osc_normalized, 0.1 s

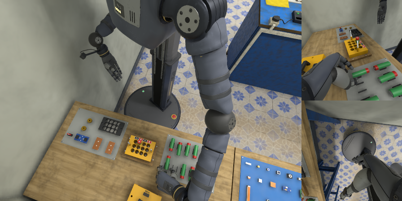R 175 -112 71, 9 92 -37, -8 -36 -93, 96, tips 15 -12 123, 21 106 124, 4 106 125, -13 107 122, -28 104 102. L 350 413 35, -43 -22 -88, -46 89 0, 15, tips 15 -26 125, 15 -68 125, 7 -43 74, -10 -40 66, -21 -39 60. Base. Camera 424 392 847, -31 -30 -90, -68 73 -1

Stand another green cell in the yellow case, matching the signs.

[0.000, 0.000, 0.000, 0.000, 0.000, 0.000, -1.00, 0.000, 0.000, 0.000, 0.000, 0.000, 0.000, 0.000, 0.000, 0.000, 0.000, 0.000, 0.000, 0.000, 0.000, 0.000, 0.003, 0.001, -0.039, 0.000, 0.000, 0.000, 0.85, 0.000, 0.000, 0.000, 0.000, 0.006, 0.000, 0.000, 0.000, 0.000, 0.000, 0.000, 0.000, 0.000, 0.000, 0.000, 0.000, 0.000, 0.000]
